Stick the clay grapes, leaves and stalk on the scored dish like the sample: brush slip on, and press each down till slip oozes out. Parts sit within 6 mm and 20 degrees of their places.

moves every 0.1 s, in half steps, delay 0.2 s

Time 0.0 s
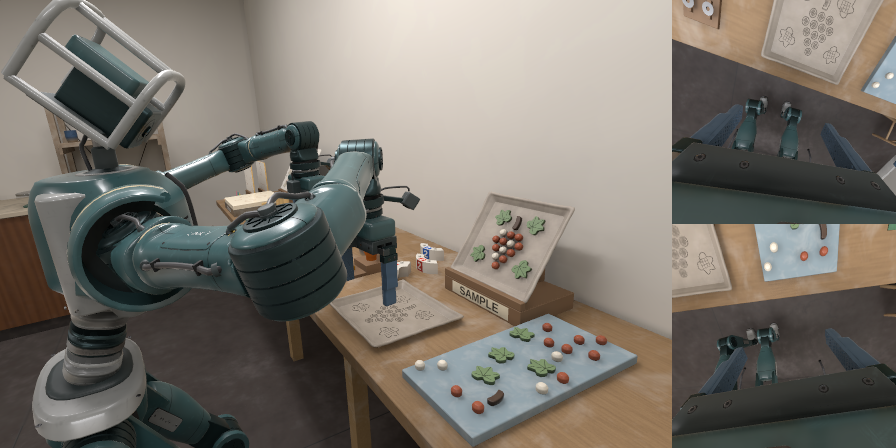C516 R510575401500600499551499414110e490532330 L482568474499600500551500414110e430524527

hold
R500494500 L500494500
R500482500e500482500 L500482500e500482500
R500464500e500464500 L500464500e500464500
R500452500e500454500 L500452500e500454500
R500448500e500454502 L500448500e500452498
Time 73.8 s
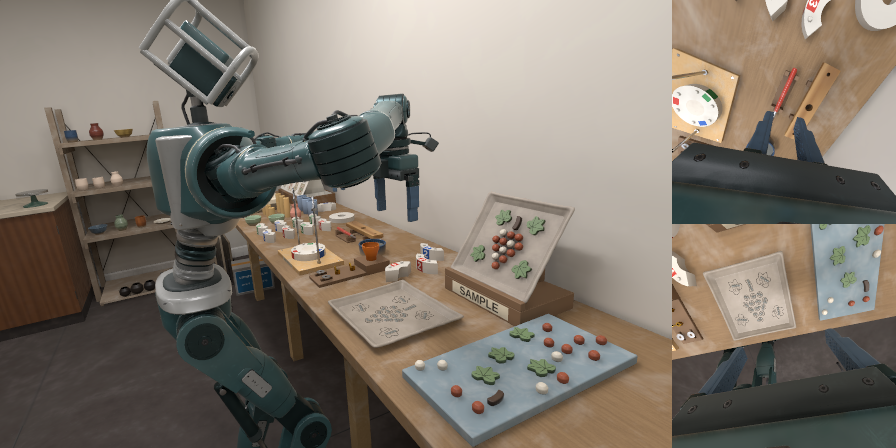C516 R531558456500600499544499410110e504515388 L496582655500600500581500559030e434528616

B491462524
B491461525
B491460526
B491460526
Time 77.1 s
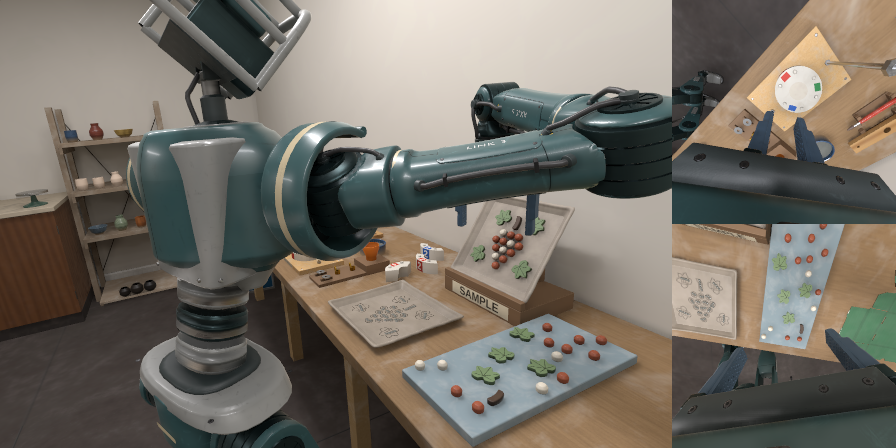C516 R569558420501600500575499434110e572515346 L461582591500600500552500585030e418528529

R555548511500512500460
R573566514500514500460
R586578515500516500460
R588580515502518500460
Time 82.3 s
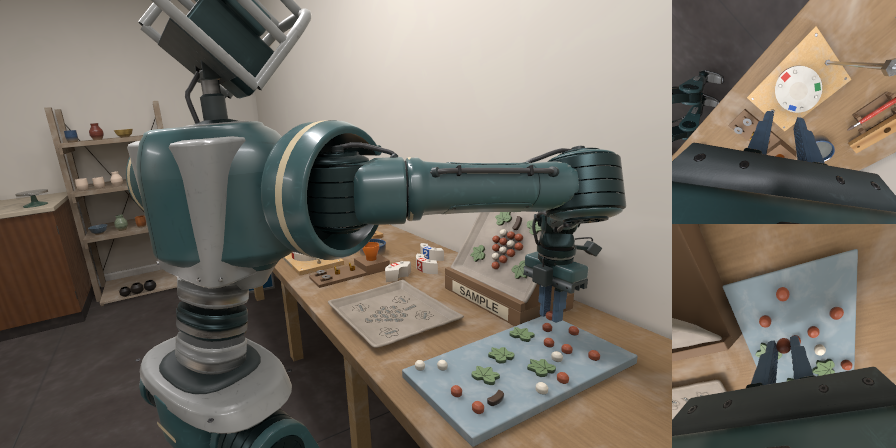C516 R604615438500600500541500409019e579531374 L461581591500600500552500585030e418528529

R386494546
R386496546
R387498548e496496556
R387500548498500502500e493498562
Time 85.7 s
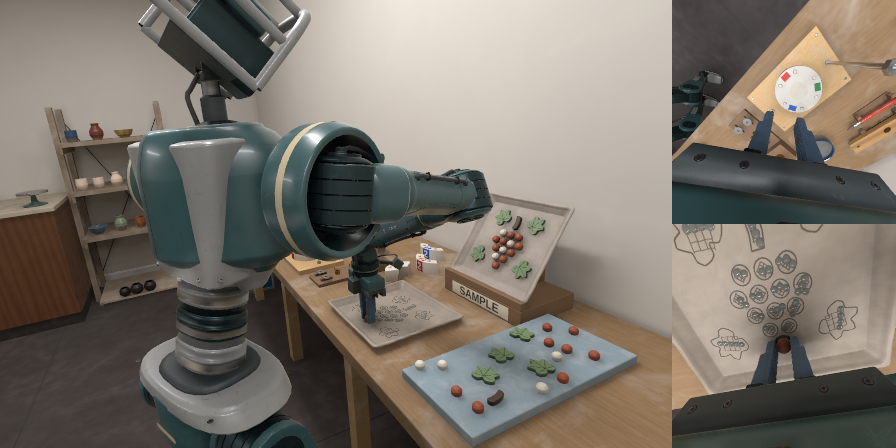C516 R513632477500600500542500409019e557543427 L461582591500600500552500585030e418528529

R500506500
R500504500
R500502500
R500502500500500500505
hold
R500500500
R500488500
R500476500
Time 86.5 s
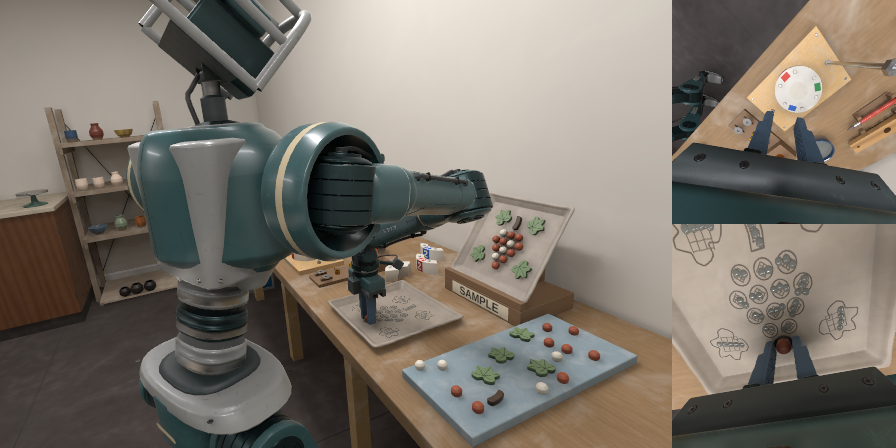C516 R513632477500600500542500409024e557544427 L461582591500600500552500585030e418528529

R500466500
R501458496500504500505
R510448474500520500500
R519444448498540500500
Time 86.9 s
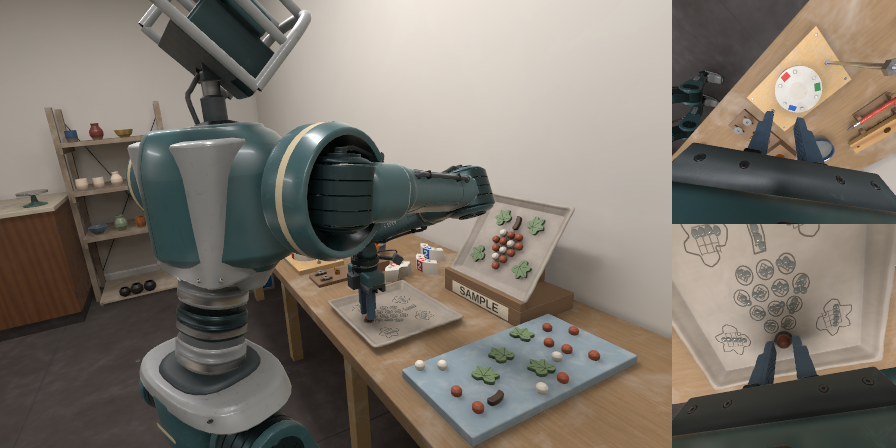C516 R513628477500600500542500409024e558541426 L461582591500600500552500585030e418528529

R531454420498562500500
R537470398498580500500
R541482387500588500500
R543490385500590500500
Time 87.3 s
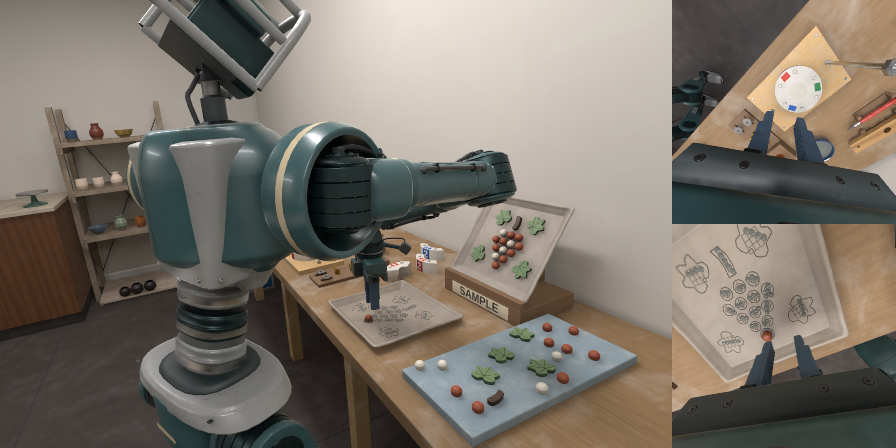C516 R517617467500600500515500401029e566534417 L461582591500600500552500585030e418528529

R541498385498590500500e536500384
R541504385498590500500e527502375
R540508391498586500500e514504374
R534512403498578500500
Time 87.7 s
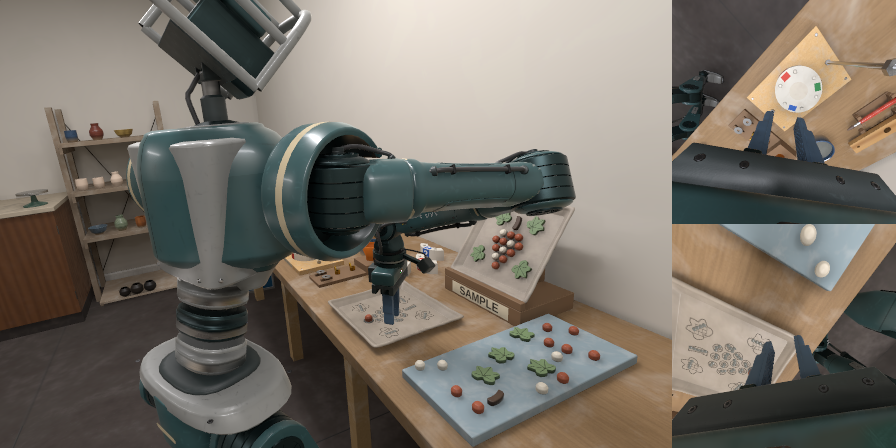C516 R525614442500600501451500413029e576533393 L461582591500600500552500585030e418528529

R524514429498558500500
R517516456498536500500
R509520480498516500500
R503522493
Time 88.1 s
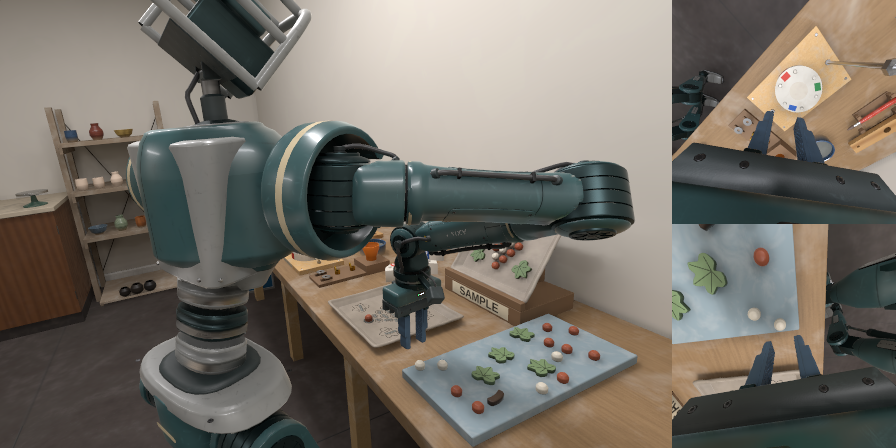C516 R532616422500600501412500452029e578535368 L461582591500600500552500585030e418528529

R500522498
R500520500
hold
hold
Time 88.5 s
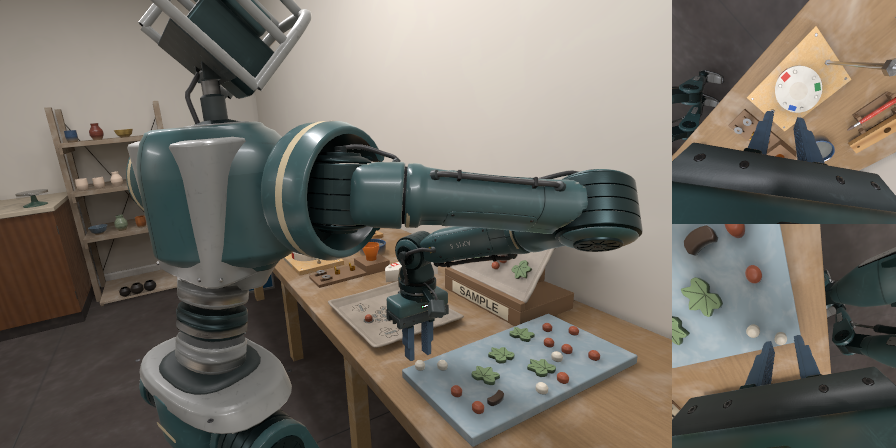C516 R533620419500600500409499458029e577537365 L461582591500600500552500585030e418528529

R500500502
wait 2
R505502503
R507506505
R505518505
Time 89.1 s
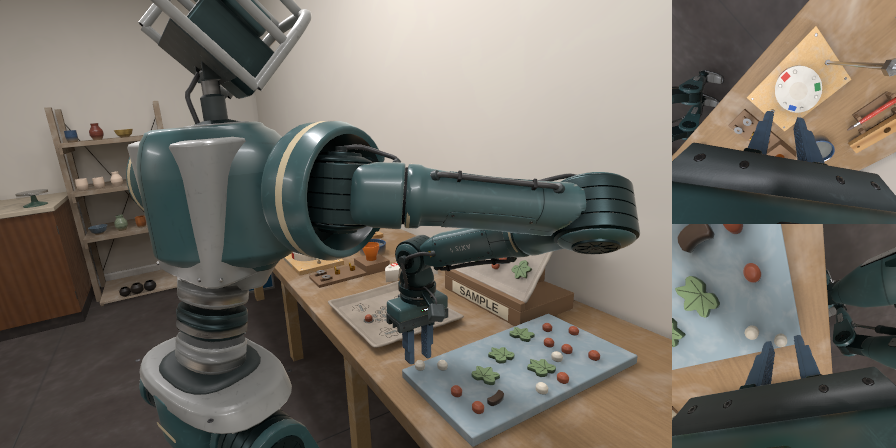C516 R533622419500600500409499458029e577537366 L461582591500600500552500585030e418528529

R502528502500500500496
R500526500
R500518500
R500508500
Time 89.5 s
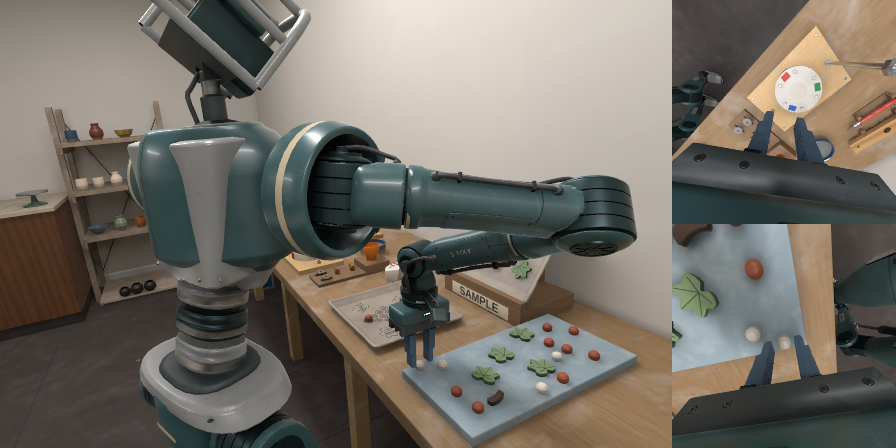C516 R534625420500600500409499458027e577539367 L461582591500600500552500585030e418528529

hold
hold
R500500500500502500492
hold
hold
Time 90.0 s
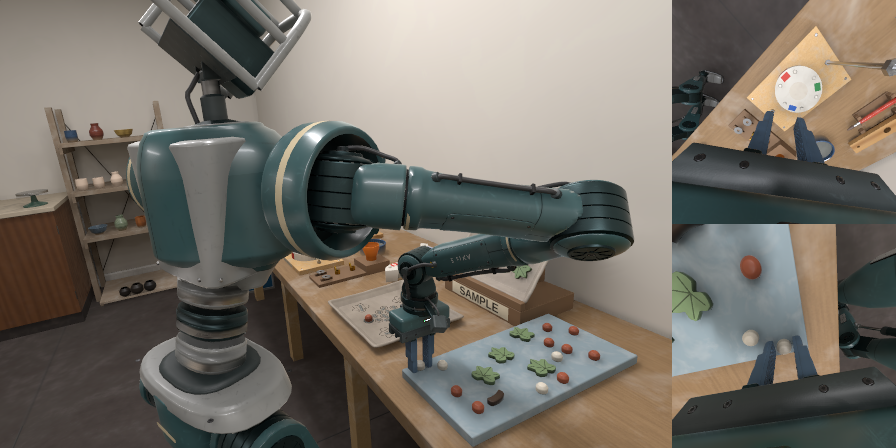C516 R534628420500600500409500458025e577540368 L461582591500600500552500585030e418528529

hold
hold
R500500500500500500497
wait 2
R500488500
R500472500
R500460500e503476493
